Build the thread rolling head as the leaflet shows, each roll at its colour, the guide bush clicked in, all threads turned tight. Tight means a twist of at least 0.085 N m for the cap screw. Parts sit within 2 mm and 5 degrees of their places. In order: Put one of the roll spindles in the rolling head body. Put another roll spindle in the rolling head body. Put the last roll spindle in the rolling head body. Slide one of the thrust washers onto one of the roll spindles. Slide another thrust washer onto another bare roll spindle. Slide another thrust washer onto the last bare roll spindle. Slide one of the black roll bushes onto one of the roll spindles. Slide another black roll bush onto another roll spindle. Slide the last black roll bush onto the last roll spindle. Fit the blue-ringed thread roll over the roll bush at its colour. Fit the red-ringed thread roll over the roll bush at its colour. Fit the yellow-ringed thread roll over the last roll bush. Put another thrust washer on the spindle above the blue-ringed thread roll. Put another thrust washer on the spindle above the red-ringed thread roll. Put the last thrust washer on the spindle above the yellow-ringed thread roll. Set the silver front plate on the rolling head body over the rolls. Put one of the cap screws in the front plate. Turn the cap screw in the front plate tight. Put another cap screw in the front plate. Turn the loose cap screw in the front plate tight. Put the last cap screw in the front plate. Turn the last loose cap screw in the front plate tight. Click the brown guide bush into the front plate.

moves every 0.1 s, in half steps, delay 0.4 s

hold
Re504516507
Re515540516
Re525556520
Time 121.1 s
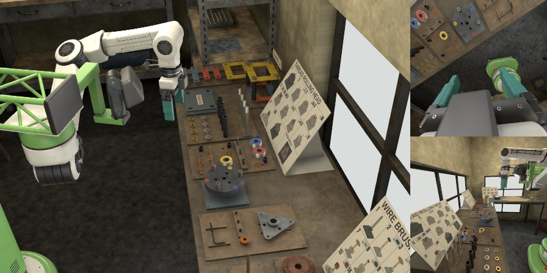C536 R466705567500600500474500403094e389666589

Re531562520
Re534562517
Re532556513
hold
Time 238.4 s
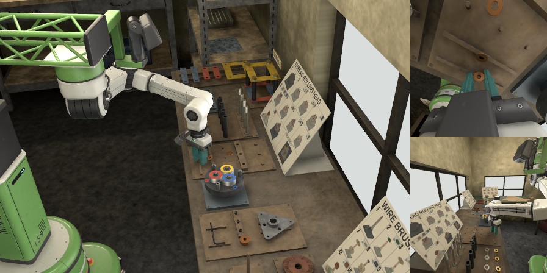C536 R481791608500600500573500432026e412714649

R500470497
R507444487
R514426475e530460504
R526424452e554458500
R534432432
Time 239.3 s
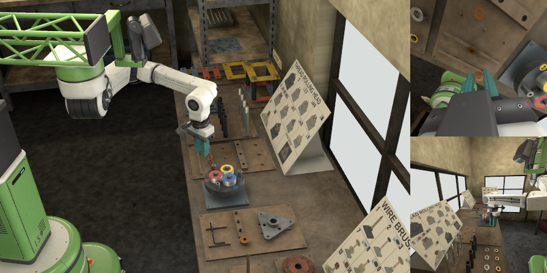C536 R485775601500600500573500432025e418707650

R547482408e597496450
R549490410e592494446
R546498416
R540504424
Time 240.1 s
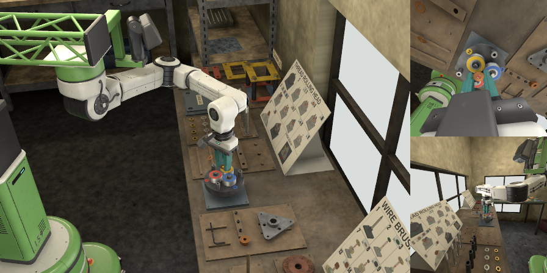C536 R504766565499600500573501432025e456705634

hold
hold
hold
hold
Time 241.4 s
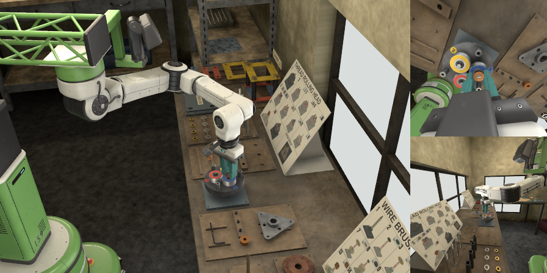C536 R508768559500600500573500432025e462707628

hold
hold
R500502500500500500510
R500502500500500500507
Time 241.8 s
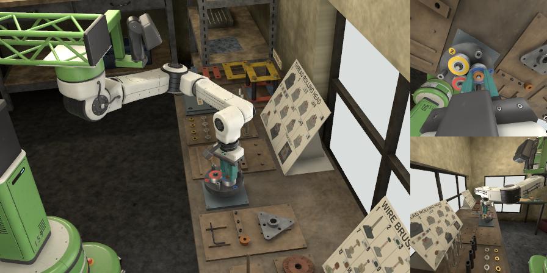C536 R508771559500600500573500432025e462708627

hold
hold
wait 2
R499500501
R497486503
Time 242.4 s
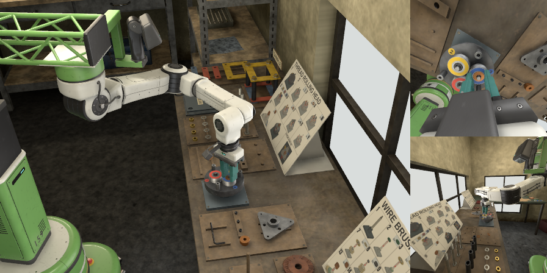C536 R508771559500600500573500432031e462709627

R499472510500504500500e499478507
R503468537500508500500e483474522
R504476569500514500503e463478536
R504496592500516500500e446490545
R503514603500518500500e440492545
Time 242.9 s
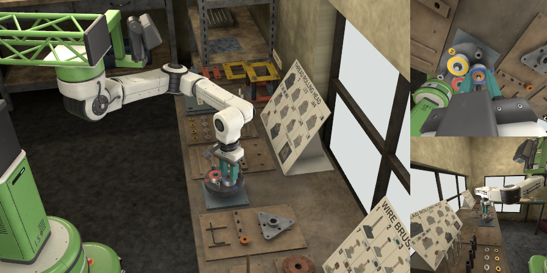C536 R508770559500600500573500432032e462708628

R503528606500520500500
R503532606500520500500
R505538602500518500500
R505542602501518499500
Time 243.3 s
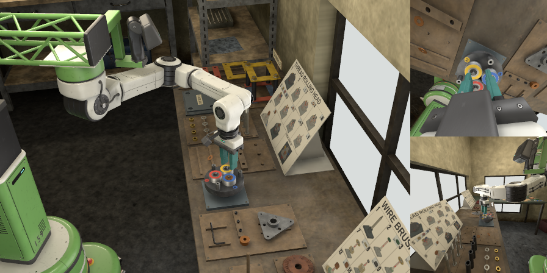C536 R508766571500600500567500426032e455704634

R503546600501520499500e459508518
R503548598500520500500
R505548591500518500500
R502548579500514500500
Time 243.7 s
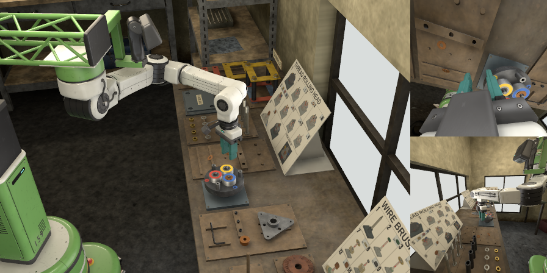C536 R509773593500600500556500417035e443706642

R501538555501508499500
R501528533
R501514513
hold
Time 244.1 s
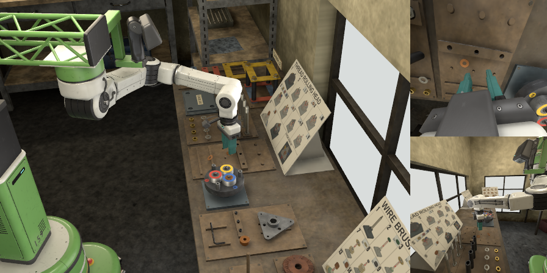C536 R510783613500600499544500410035e435709645

hold
hold
hold
hold
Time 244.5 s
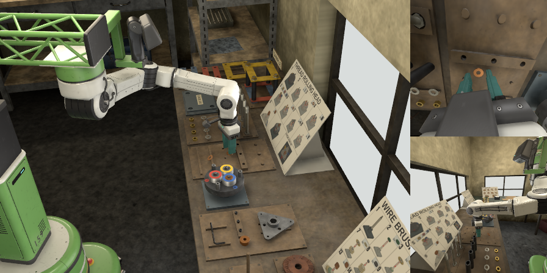C536 R511789621500600500541500409035e433712645

R500512500
R500524500
R500524500e507506496
R501514499e506500497
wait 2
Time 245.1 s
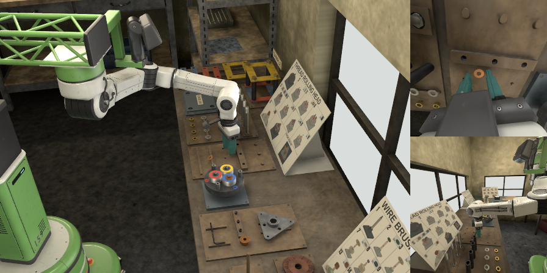C536 R510791622500600500541500409035e433713644

R499502501500500500465
hold
hold
hold
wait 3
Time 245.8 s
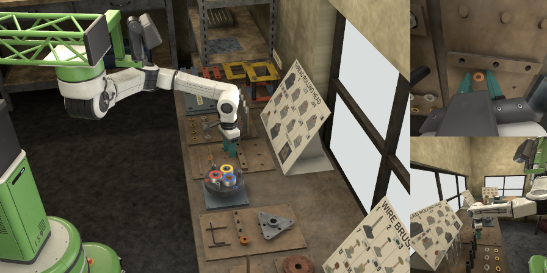C536 R511793621500600500541500409035e434713644

hold
R499498499
R500486497
R499470493
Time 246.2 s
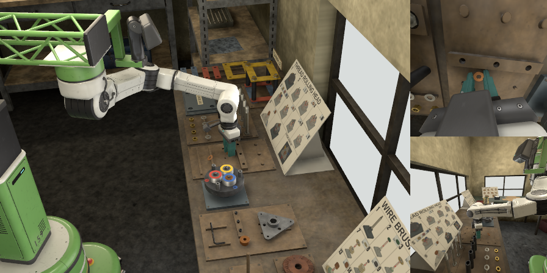C536 R511793622500600500541500409023e434713644

R493448473
R488432450
R482430431
R479438416e516468502
R478446409e523470497
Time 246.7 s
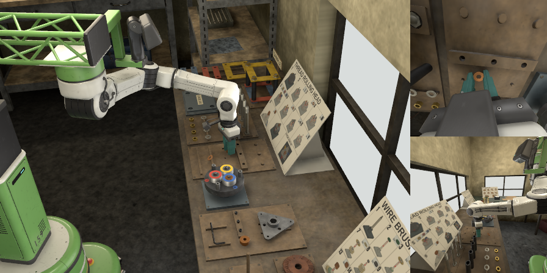C536 R510789620500600500541500409023e433712644

R477454405e533476490
R477460402
R474464399
R474468399
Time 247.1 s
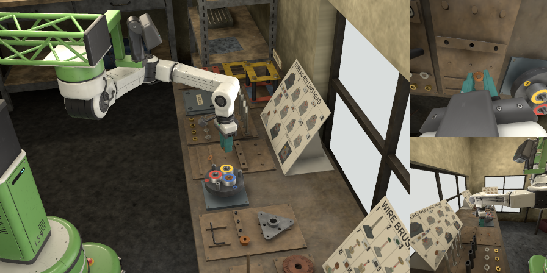C536 R507776605501600501541500409023e434706645

R474476399e553498471
R475488404e554496469
R479496414
R486508440
